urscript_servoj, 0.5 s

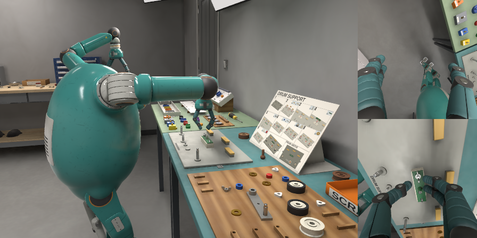R joints 89 28 -71 73 -95 93 -91, 504 -28 85, -1 -5 -100, 90 -44 1, 22, tips 0 -20 146, 12 19 146, -12 20 147. L joints 102 122 -71 101 -69 112 -44, 254 542 339, 3 2 -100, 65 -76 0, 126, tips 0 75 145, 12 -74 147, -12 -74 147. Torso joints 489. Base. Camera -294 -1164 469, 48 84 -24, 86 -50 -2
servoj([1.5589, 0.4915, -1.2358, 1.2815, -1.6504, 1.6182, -1.5929]) # right
rq_move(210) # right
set_thumb([0.000, -0.020, 0.146]) # right
set_index([0.012, 0.019, 0.146]) # right
set_middle([-0.012, 0.020, 0.147]) # right
servoj([1.7763, 2.1254, -1.2370, 1.7661, -1.2082, 1.9574, -0.7619]) # left
rq_move(0) # left
set_thumb([0.000, 0.075, 0.145]) # left
set_index([0.012, -0.074, 0.147]) # left
set_middle([-0.012, -0.074, 0.147]) # left
set_torso([0.489])
set_base([0.000, 0.000, 0.0000])

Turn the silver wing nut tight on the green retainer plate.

servoj([1.5292, 0.5089, -1.2328, 1.3048, -1.6667, 1.5706, -1.6635]) # right
set_middle([-0.012, 0.019, 0.147]) # right
servoj([1.7766, 2.1248, -1.2363, 1.7669, -1.2081, 1.9579, -0.7602]) # left
